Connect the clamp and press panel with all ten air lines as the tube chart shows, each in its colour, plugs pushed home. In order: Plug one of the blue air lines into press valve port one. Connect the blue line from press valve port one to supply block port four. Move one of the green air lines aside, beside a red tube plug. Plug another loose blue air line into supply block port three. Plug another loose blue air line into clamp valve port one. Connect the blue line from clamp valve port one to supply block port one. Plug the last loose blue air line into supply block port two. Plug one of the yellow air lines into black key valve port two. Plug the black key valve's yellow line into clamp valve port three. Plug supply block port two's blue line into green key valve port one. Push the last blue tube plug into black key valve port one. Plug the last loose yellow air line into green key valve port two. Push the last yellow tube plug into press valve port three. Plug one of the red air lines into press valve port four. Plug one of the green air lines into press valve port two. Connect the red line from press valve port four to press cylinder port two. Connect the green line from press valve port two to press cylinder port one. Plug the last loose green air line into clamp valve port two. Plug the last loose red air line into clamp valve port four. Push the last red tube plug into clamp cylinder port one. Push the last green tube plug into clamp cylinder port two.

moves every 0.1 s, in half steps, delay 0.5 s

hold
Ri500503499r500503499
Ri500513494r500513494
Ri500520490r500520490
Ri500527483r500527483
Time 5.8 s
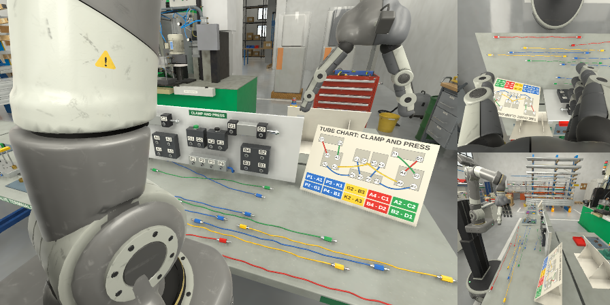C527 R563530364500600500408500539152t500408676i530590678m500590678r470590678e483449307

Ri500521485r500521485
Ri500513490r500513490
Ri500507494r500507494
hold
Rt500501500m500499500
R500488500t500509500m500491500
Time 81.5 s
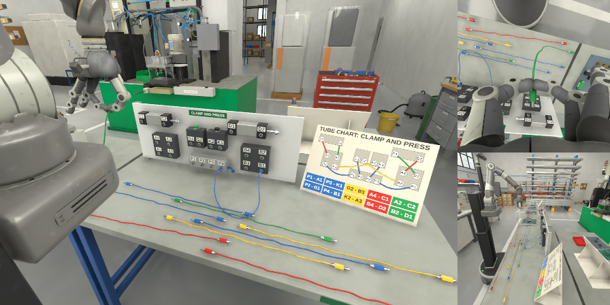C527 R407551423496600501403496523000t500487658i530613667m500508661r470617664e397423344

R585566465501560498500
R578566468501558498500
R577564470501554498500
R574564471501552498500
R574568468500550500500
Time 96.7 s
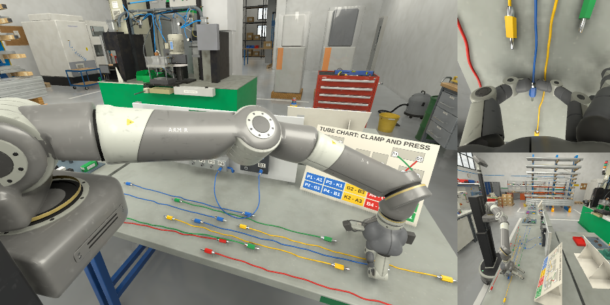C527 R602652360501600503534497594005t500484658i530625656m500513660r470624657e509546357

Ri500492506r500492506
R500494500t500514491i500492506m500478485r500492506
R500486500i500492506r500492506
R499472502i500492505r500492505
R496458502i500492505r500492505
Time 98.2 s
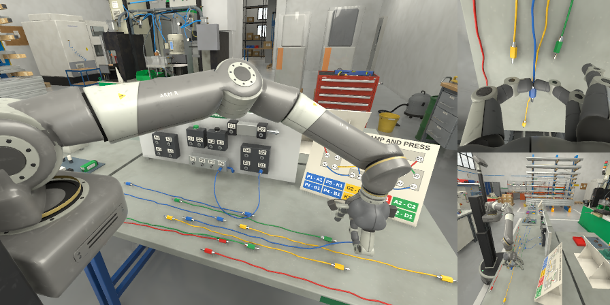C527 R589637370502600504519496598001t500486658i530598674m500510660r470599675e500523377

R412496563497434501500
R412498563497434501500
R411498565497438501500
R411498565499444502500
R411498565499450502500
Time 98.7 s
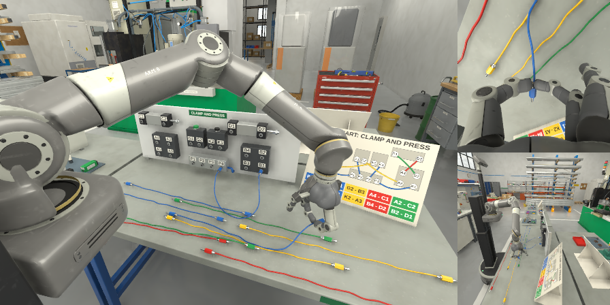C527 R567635386501600502467498594001t500486658i530595676m500510660r470596675e482510394

R412498563500458500500
R412500563500472500500
R411500565500488500500
R411500565
R413500566499500502500
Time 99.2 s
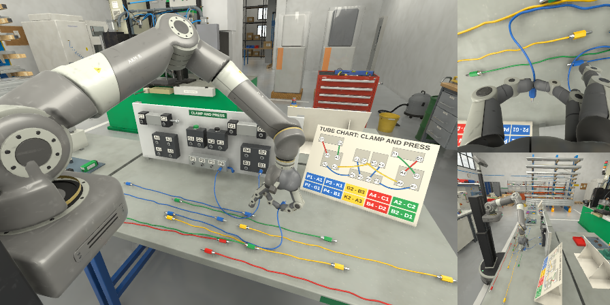C527 R540634406500600500416500554001t500486658i530595676m500510660r470595676e464502405

R413500566
R413502566e439492512
R413502566
R414502567
R416502568
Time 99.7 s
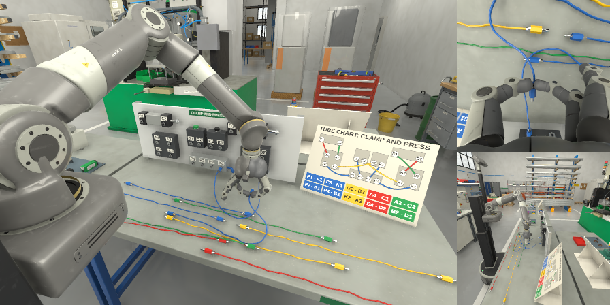C527 R516634424501600500406501534001t500486658i530595676m500510660r470595676e445496411

R415502570
R420504569
R428506568
R443512566
R465516561
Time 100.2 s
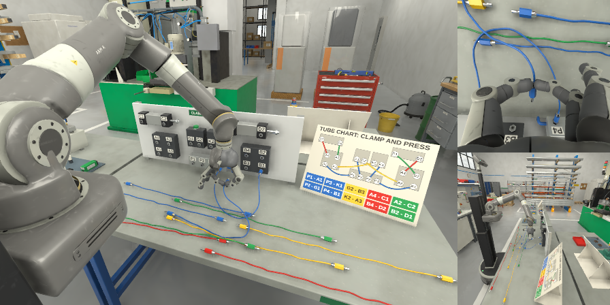C527 R491634442500600500406500534001t500486658i530595676m500510660r470595676e427496415

R486518550
R501516536
R505512522
R504506512
hold
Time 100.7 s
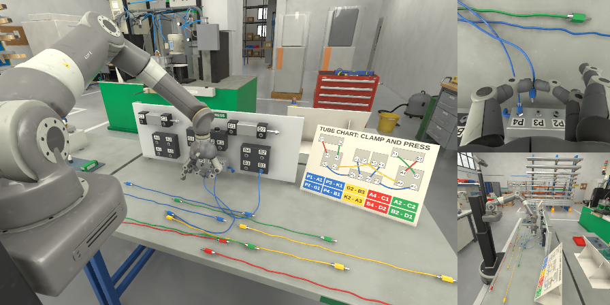C527 R472635460500600500406500534001t500486658i530595676m500510660r470595676e413501417

hold
hold
hold
hold
hold
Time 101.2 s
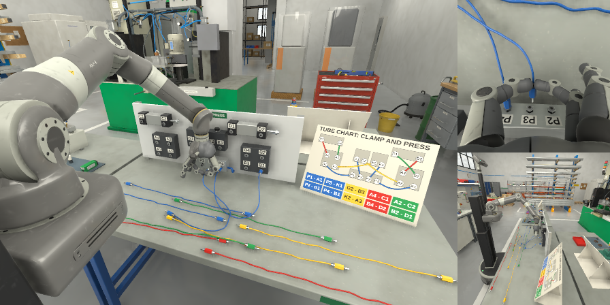C527 R470640470500600499406500534001t500486658i530595676m500510660r470595676e414508419

R508496510501500498500
R516494517504500498500
R512496515
R505500508
R501502506
R501504506
R503502507
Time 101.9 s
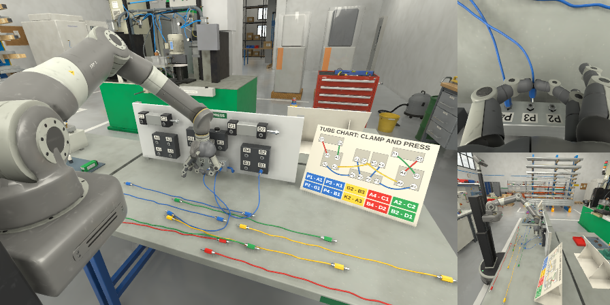C527 R471639472501600501406500534001t500486658i530595676m500510660r470595676e414508419

R503498507500498500500
R500494507508494498500
R499492509515492495500
R498492508512496496500
R499494506
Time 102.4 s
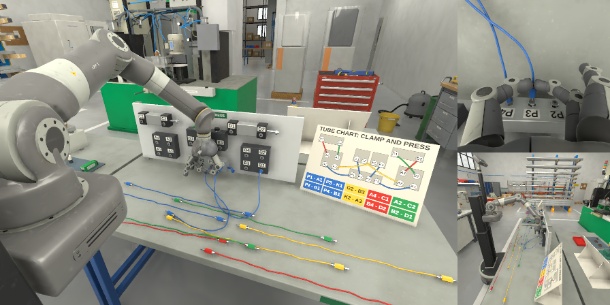C527 R472640474501600501406500534001t500486658i530595676m500510660r470595676e415509420

hold
R501498503
hold
hold
hold
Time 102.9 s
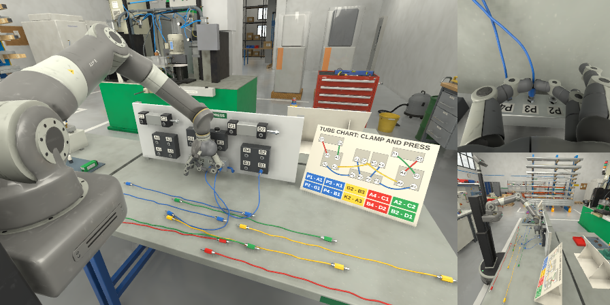C527 R473638475503600508405500530001t500486658i530595676m500510660r470595676e415506419

hold
R501498503503498499500
R500498507506498499500
R503498511507496497500
R503496514507496497500
R505494519506498499500
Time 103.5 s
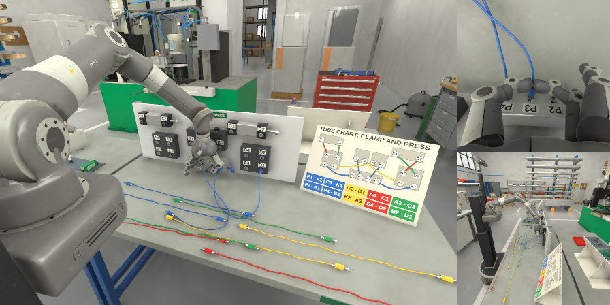C527 R473638476503600508405500530001t500486658i530595676m500510660r470595676e415506419

R505492522
R507492528
R507490530
R504492524
R503494525
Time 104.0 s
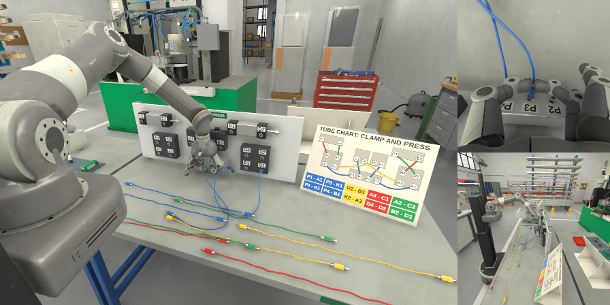C527 R473639476504599512404501528001t500486658i530595676m500510660r470595676e415505419

R504496524
R505496522
R503496514
R500494507
R497496501
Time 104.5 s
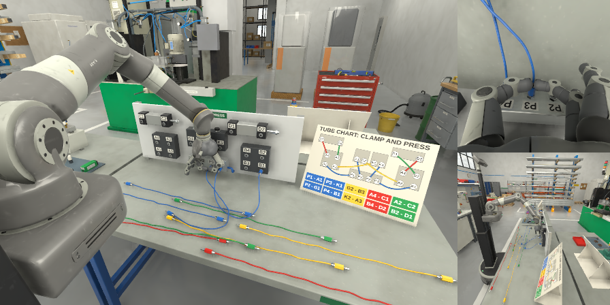C527 R473638477504599512404500527001t500486658i530595676m500510660r470595676e415506419

R497496498
R497496498
hold
hold
R498498499t500507495m500488493
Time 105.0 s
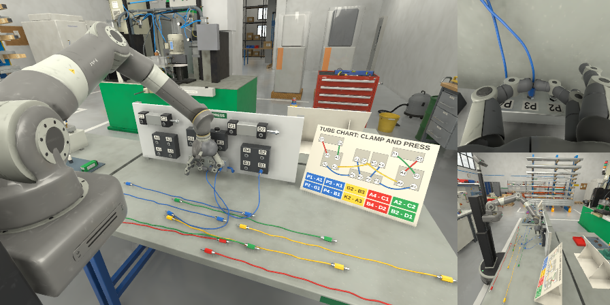C527 R473639477504599513404500527001t500486659i530595676m500510660r470595676e415505419

R498496499t500501500m500499500
R496482495t500498500m500501500
R494468487t500497500m500503500
R489464468500496500500t500496499m500505500
R485468448500490500500i500514492m500507500r500514492
R478472433497470501500i500517491r500517491e502438473
R476478424494450501500i500517490r500517490
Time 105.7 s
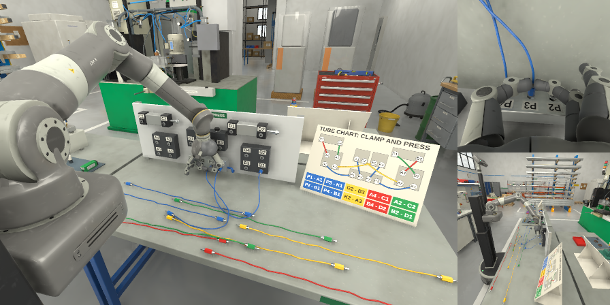C527 R473638477504599513404500527002t500485659i530595676m500510661r470595676e415505419

R480488425493442503500i500515490m500501500r500515490
R482498430492438502500i500513490r500513490
R480502436491438499500
R483502440493438500500r500505496
R483502440493438500500i500502498
